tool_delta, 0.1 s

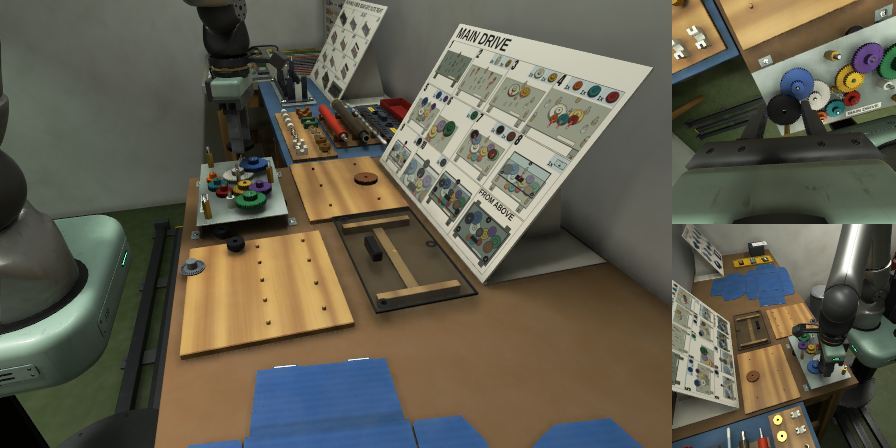R -183 277 751, 0 100 1, -2 1 -100, 48. Base. Camera 362, -1 53 85, 100 2 0

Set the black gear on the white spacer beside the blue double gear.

R500500504500500500495
